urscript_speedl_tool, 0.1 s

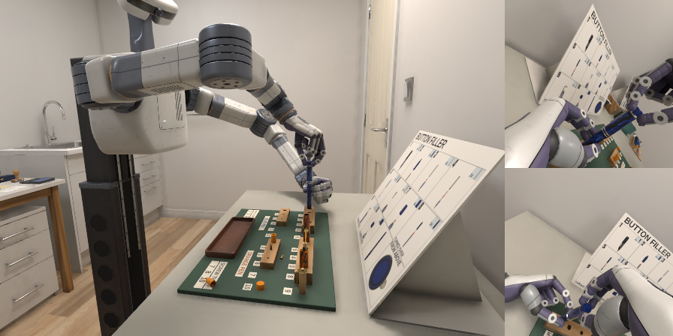R 163 143 840, 2 100 1, 95 -1 -31, 8, tips 14 35 124, 24 57 125, 6 60 125, -10 43 56, -22 41 51. L 168 233 845, -59 0 -81, -81 0 59, 9, tips 16 -35 125, 23 -59 125, 7 -59 125, -10 -43 56, -22 -41 51. Base. Camera 1121, -1 18 98, 100 3 0

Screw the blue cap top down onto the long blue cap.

speedl(in_tool([0.001, 0.004, -0.002, -0.02, 0.03, 0.50]), a=5) # right
rq_move(255) # right
set_thumb([-0.020, -0.050, 0.020]) # right
set_index([0.010, 0.012, -0.004]) # right
set_middle([-0.004, 0.039, 0.016]) # right
set_ring([0.000, 0.000, 0.000]) # right
set_little([0.000, 0.000, 0.000]) # right
speedl(in_tool([0.000, 0.000, 0.000, 0.00, 0.00, 0.00]), a=5) # left
rq_move(255) # left
set_thumb([0.000, 0.000, 0.000]) # left
set_index([0.000, 0.000, 0.000]) # left
set_middle([0.000, 0.000, 0.000]) # left
set_ring([0.000, 0.000, 0.000]) # left
set_little([0.000, 0.000, 0.000]) # left
set_base([0.000, 0.000, 0.00])
